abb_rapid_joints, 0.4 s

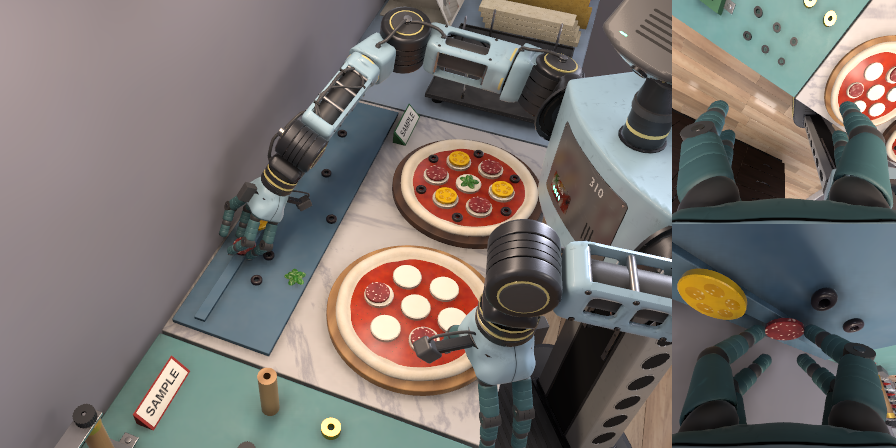R joints 99 39 -107 86 73 -52 -45, 655 -167 40, 56 11 -82, -19 98 0, 39, tips 19 -27 132, 19 28 131, -19 23 131, -19 -23 131. L joints -10 135 28 96 -44 95 -66, 417 317 266, 0 0 -100, 0 -100 0, 112, tips 19 66 131, 19 -66 131, -19 -66 131, -19 66 131. Torso joints 617. Base. Camera 676 659 964, -16 -66 -73, -98 22 2
T_ROB_R: MoveAbsJ [99.0,38.8,-106.7,86.2,73.4,-52.0,-45.0], vmax, fine, tool0;
T_ROB_R: g_MoveTo 39.0;
T_ROB_R: Set_thumb [18.7,-26.7,131.5];
T_ROB_R: Set_index [18.6,28.5,131.2];
T_ROB_R: Set_middle [-18.6,22.8,130.8];
T_ROB_R: Set_ring [-18.6,-22.7,130.9];
T_ROB_L: MoveAbsJ [-10.2,135.0,27.6,96.1,-44.5,95.2,-66.2], vmax, fine, tool0;
T_ROB_L: g_MoveTo 111.7;
T_ROB_L: Set_thumb [18.6,66.1,131.0];
T_ROB_L: Set_index [18.6,-66.1,131.0];
T_ROB_L: Set_middle [-18.6,-66.1,131.0];
T_ROB_L: Set_ring [-18.6,66.1,131.0];
Set_torso [616.7];
Set_base [0.0,0.0,0.0];

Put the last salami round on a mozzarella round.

T_ROB_R: MoveAbsJ [100.8,39.1,-105.1,86.4,75.4,-54.5,-46.5], vmax, fine, tool0;
T_ROB_R: g_MoveTo 20.2;
T_ROB_R: Set_thumb [18.7,-20.0,129.7];
T_ROB_R: Set_index [18.6,19.6,129.3];
T_ROB_R: Set_middle [-18.6,17.7,129.0];
T_ROB_R: Set_ring [-18.6,-17.6,129.2];
